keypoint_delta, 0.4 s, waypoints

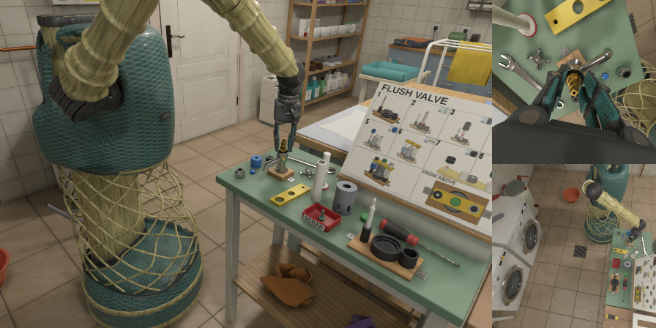R 141 465 989, 0 100 0, -100 0 5, 30. Camera 587, 2 48 88, 100 -3 0

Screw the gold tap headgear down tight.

R500500500484500540516500461
